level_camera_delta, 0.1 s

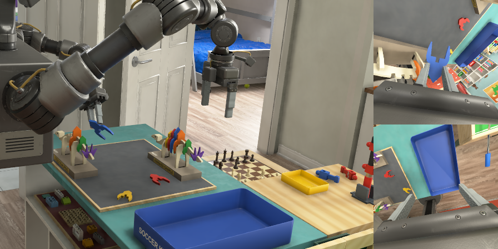R 119 412 1476, 0 100 0, 50 0 -86, 110. L -280 638 1931, 27 74 -62, 66 -61 -44, 31. Camera 1577, 3 30 95, 100 -9 0

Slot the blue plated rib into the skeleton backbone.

R500500499500500500500 L462474496483469519489
